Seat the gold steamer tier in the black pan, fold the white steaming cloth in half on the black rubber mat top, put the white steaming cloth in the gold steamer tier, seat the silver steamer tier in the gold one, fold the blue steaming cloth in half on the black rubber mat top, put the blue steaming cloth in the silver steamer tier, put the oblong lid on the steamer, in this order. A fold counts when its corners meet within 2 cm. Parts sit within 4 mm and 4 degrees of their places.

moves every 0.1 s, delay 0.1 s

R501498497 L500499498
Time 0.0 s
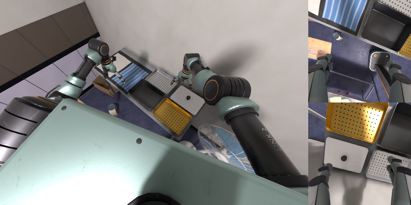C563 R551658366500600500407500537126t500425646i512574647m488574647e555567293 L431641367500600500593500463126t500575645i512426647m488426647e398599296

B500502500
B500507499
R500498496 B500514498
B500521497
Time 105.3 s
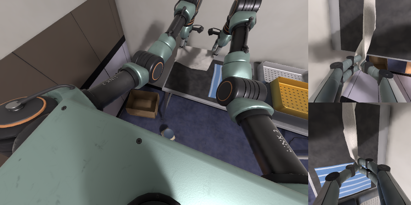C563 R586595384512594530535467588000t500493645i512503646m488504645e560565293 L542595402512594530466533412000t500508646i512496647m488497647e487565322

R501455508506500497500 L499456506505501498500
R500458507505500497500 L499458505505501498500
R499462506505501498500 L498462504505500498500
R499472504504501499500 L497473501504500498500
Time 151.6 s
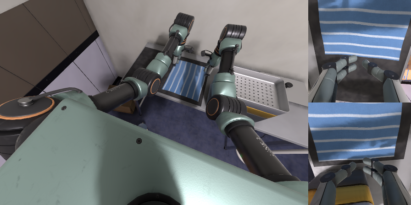C563 R581626364503600508538492592016t500483646i512516647m488516647e562589284 L534626383503600508462508408011t500514644i512487646m488486646e491587313

R497540493502500499500 L499540492t500503502m500498501
R498530495 L500529495
R499521497 L500521497501500500500
R500513498 L499512499
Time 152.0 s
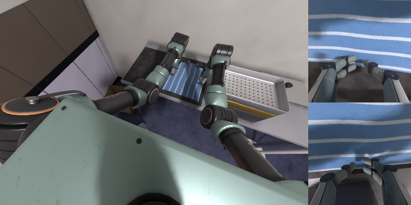C563 R580641362504600509538490592016t500483646i512516647m488516647e560595279 L534640381504599509462510408016t500517646i512485646m488484647e490593308

R500507499 L499507498
R500502499
hold
Lt500501500
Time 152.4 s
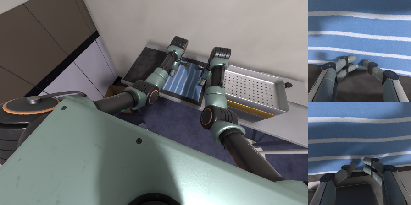C563 R580642362504599509538490592016t500483645i512516647m488516647e561595280 L534642381504599510462510408015t500516645i512485646m488484647e490594309

L500500500
hold
L500500500
R501501501 L501501501
R502500504 L501501504
R504500508 L503501508
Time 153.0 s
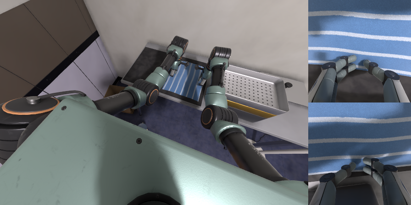C563 R581642363504600509538490592017t500482646i512516647m488516647e562594281 L534642382504599509462510408017t500519646i512485646m488484647e490593310

R505500512 L505501513
R506501514 L506501515
R507500515501500499500t500503500 L506501515t500498499
R507501515 L505501515t500497499
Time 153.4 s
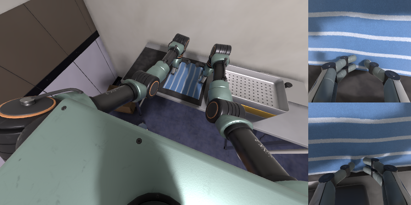C563 R583642369504600509538490592018t500481646i512516647m488516647e565586285 L537642388504600509462510408018t500519646i512485646m488484647e491583316

R506501513t500504499 L505501514
R503501507 L503500508t500497500
Rt500504499 Lt500497500
R500500500
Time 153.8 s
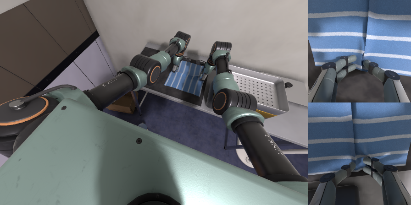C563 R584642372504600509538490592017t500482646i512516647m488516647e567579288 L538642392504600509462510408016t500517645i512485646m488484647e491572321

hold
Rt500503499
hold
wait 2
Rt500501500
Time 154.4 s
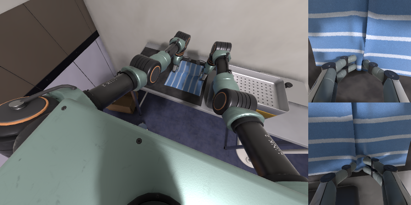C563 R585642372504599510538490592014t500484645i512516647m488516647e567579288 L538642392504599509462510408015t500517645i512485646m488484647e491573321

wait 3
Rt500500499
Rt500499500
Rt500503500i500496500m500496500 Lt500496500i500503500m500503500
Ri500494500m500495500 Lt500495500i500504500m500505500
Rm500495500 Li500504500
Rt500505500i500494500m500494500 Lt500494500i500505500m500505500
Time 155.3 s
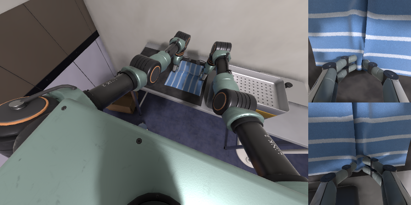C563 R584642372504599510538489592010t500486645i512512647m488513647e567579288 L538642392504599509462510408011t500515646i512487646m488487647e491573321

Ri500494500m500495500 Lt500494500i500505500m500505500
Rt500505500i500494500m500494500 Lt500494499i500505500m500506500
Rt500505500i500494500m500494500 Lt500493499i500505500m500506500
Rt500505500i500494499m500494499 Lt500498499i500506500m500507500
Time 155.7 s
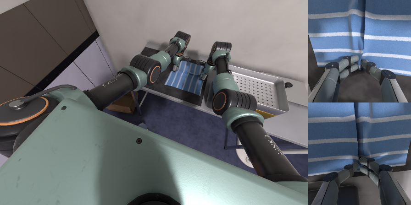C563 R584642372504599510538489592000t500490645i512506647m488507647e567579288 L538642392504599510462510408005t500512647i512490647m488491647e491573321

Rt500505500i500495499m500494499 Li500506499m500507499
Rt500505499 L498501498i500507499m500507499
Rt500505498i500494498m500496499 Lt500494498i500504498m500505498
Rt500516492i500485493m500488494 L498501497t500483492i500512494m500512493
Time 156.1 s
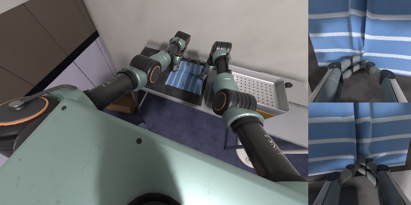C563 R584642372504599510538489592000t500493646i512504648m488502647e567579288 L538642392504599510462511408000t500512646i512494648m488496648e491573321

Rt500525485i500478488m500481489 Lt500473485i500519489m500520488
Rt500527482i500476486m500480488 Lt500471482i500522487m500523486
Lt500473483i500520489m500523487
Rt500521486i500483490
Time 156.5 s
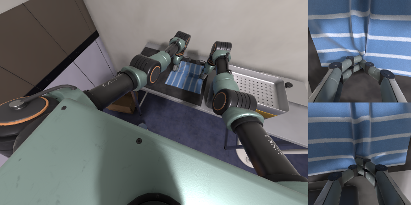C563 R584642372504599510538489592000t500500643i512496644m488499645e567579288 L538642392504599510462511408000t500508645i512498645m488496647e491573321

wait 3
R500501497
hold
L498502497
hold
R500498498500500500500 L498499497501500499500
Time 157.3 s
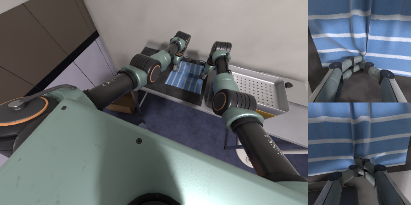C563 R584642373504599510538489592000t500500643i512496644m488498645e567580288 L539642392504599510462511408000t500508645i512498645m488496647e491572321

R500495498501500500500 L498495496503500499500
R499487498503500499500 L498487496504500499500t500474484
R498479497504499498500 L499478497504500499500
R498471497503499498500 L500470497t500483489i500510494m500517490
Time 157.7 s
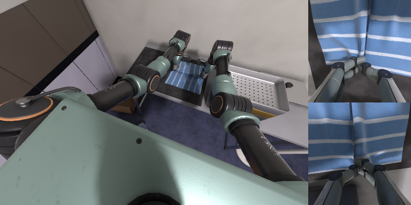C563 R584637372505599514537485592000t500501642i512494643m488498645e565584285 L538637391506599515463516409000t500499641i512506641m488505643e490583316

R498468498502500499500 L500468497499500500500t500484490m500513492
R499473499502500499500 L500473498
R500481500 L499481499499500501500
R499490499 L499489499m500511492
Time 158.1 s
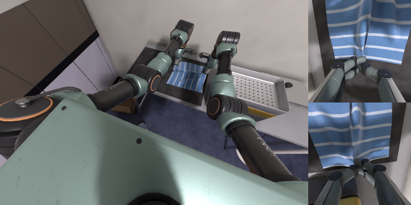C563 R584626372507598516537482591000t500501642i512494643m488498645e564584286 L539626391506599514463515408000t500499641i512505642m488505643e492579317

Lt500483489
Li500511494
Lt500488493i500507496m500508495
Ri500486491 Lt500492495i500504498m500505497
R500503499t500510492i500496495m500492494 L500503497499500500500t500500498i500496501m500497500
R500508499t500490500i500514501m500512500 L500507496498500499500t500517502i500481504m500482503
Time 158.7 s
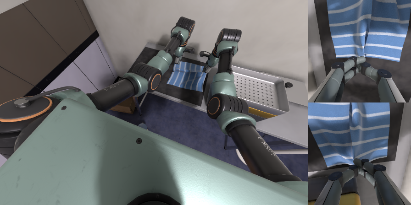C563 R584625372507598516537482591000t500501642i512494643m488498645e564584286 L539625391505599513463514408000t500499641i512504642m488504643e492579317

R500515499499500501500t500478503i500529503m500522502 L500513494498500499500t500525504i500471505m500471504
R500520499498500501500t500473504i500526504m500527503 L500518492497500499500t500525504m500473504
R501518499498500501500t500473505m500523503 L500517493497500499500t500527505m500475504
R500512499t500485502i500516502m500513501 L499510495i500487501m500488501
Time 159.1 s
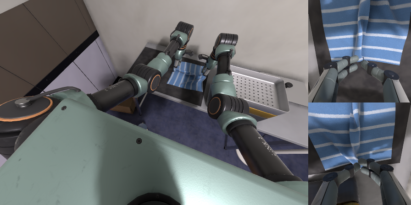C563 R584633372506599514537485592020t500481645i512516646m488519646e565584286 L539632389507599509463511408024t500521644i512480647m488479647e491580317

R500506499 L499505496t500507501
R499501498500501500500 Lm500498500
Lt500500501
R499498499500500500500
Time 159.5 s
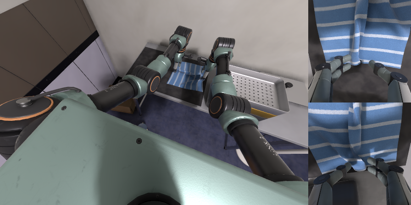C563 R584635372505599513538486591039t500471646i512527647m488527647e565583286 L539634388507599509463511408042t500530645i512471647m488471647e491582316

Lt500499500i500500499m500501499
R500499498 Li500501500
Lt500499500i500501500
hold
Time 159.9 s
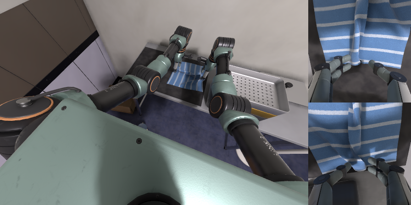C563 R584635372505599513538486592039t500471646i512528647m488527647e565583286 L539634388507599509463511408041t500530645i512471647m488472647e491581316

hold
R499498498 L499499498499501500500 B501499501
R498498496 L498499497 B502497502
R497499495500501500500 L498499496 B504494504
R497500493 L498499494501501500500 B505492506
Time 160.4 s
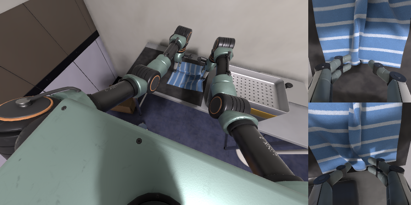C563 R584635372505599513538486591039t500471646i512528647m488527647e565585286 L539634388507599508462510408040t500529645i512472647m488472646e491582316

R497500491500501500500 L497499493 B506490507
R496499491500502500500 L496499493500502500500 B507489508
R494499490500502500500 L495498494 B508488509
R494499491500502500500 L495499494500502500500 B508488509
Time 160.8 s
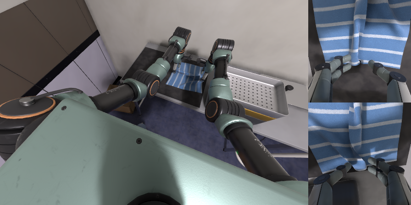C563 R582635369505599513540486590039t500471646i512528647m488527647e562590284 L537634385508599508460510409040t500529645i512472647m488472646e491587314

R495499491 L496500493500502500500 B508489509
R495499491500501500500 L496499493 B507489508
R495499492500502500500 L496499494500501500500 B506490507
R496499493 L497498496 B505492506
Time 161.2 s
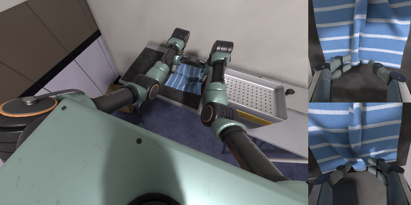C563 R580635365506599513542486589039t500471646i512528647m488527647e560594281 L536634383508599508458510410040t500529645i512472647m488472646e490590311

R497498495 L498498496500501500500 B504495504
B503497503
L498499498
hold
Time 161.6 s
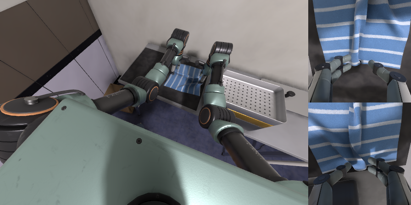C563 R579635364506599513543486589039t500471646i512528647m488527647e558594280 L535634382508599508457510410040t500529645i512472647m488472646e489591310

L499499499
hold
hold
R501500501497500501500t500499500i500501500m500501500 L502500502499500502500t500502500i500498500m500498500
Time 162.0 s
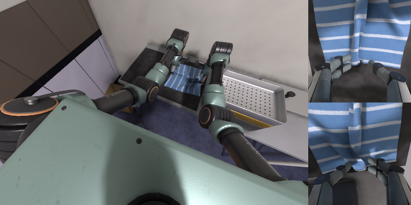C563 R579635364506599513543486589039t500471646i512528647m488527647e559594280 L535634382508599508457510410040t500529645i512472647m488472646e490591311

R502500502493500503500t500492500i500508500m500508500 L503500505498500503500m500497500
R502500503492500504500 L504500507497500504500t500502500
R502501502493500503500 L503502506497500504500
R501506499496500502500 L500508502t500501500i500499500
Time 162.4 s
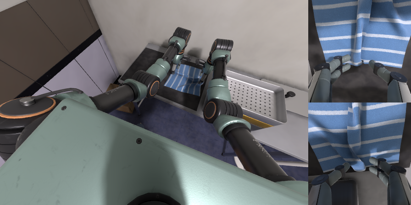C563 R579636365502600503543496590052t500465646i512534647m488533647e564585286 L537635385503600504457505410044t500531645i512470647m488470646e491581316

R500512498 L498516498
R501513499 L498516496
R501509501 L498510496
R501505502 L498505496
